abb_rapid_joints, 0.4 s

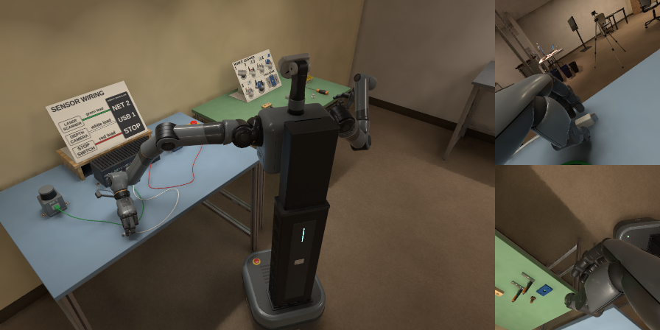R joints 15 39 33 102 71 -113 144, 540 -452 219, 67 69 -27, -27 -11 -96, 26, tips 17 25 124, 25 68 125, 6 68 125, -13 41 66. L joints -12 100 -57 70 109 -86 169, -13 737 22, -36 3 -93, 86 40 -32, 24, tips 17 -27 123, 25 -68 125, 6 -68 124, -13 -40 66. Torso joints 679. Base. Camera -1068 467 1091, 78 -19 -60, -23 -97 0
T_ROB_R: MoveAbsJ [15.2,39.4,32.5,102.3,71.1,-113.0,143.8], vmax, fine, tool0;
T_ROB_R: g_MoveTo 26.4;
T_ROB_R: Set_thumb [16.7,25.0,123.5];
T_ROB_R: Set_index [25.4,67.7,125.1];
T_ROB_R: Set_middle [5.6,68.1,125.0];
T_ROB_R: Set_ring [-13.1,40.6,66.5];
T_ROB_L: MoveAbsJ [-12.0,99.9,-56.5,70.4,109.3,-86.2,168.7], vmax, fine, tool0;
T_ROB_L: g_MoveTo 24.4;
T_ROB_L: Set_thumb [17.3,-27.2,123.5];
T_ROB_L: Set_index [25.4,-67.9,124.9];
T_ROB_L: Set_middle [5.6,-68.4,124.5];
T_ROB_L: Set_ring [-13.1,-40.5,66.4];
Set_torso [679.0];
Set_base [0.0,0.0,0.0];

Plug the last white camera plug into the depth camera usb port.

T_ROB_R: MoveAbsJ [15.2,39.4,32.6,102.5,71.2,-113.0,143.9], vmax, fine, tool0;
T_ROB_R: g_MoveTo 25.9;
T_ROB_R: Set_thumb [16.8,25.5,124.3];
T_ROB_R: Set_index [25.2,67.8,125.1];
T_ROB_R: Set_middle [5.6,68.2,124.9];
T_ROB_R: Set_ring [-13.2,40.6,66.6];
T_ROB_L: MoveAbsJ [-12.0,99.6,-56.5,70.3,109.2,-86.1,168.7], vmax, fine, tool0;
T_ROB_L: g_MoveTo 15.4;
T_ROB_L: Set_thumb [16.4,-30.6,123.3];
T_ROB_L: Set_index [24.4,-61.9,124.9];
T_ROB_L: Set_middle [5.6,-63.4,124.5];
T_ROB_L: Set_ring [-13.3,-40.6,65.8];
Set_base [-0.1,0.0,0.0];
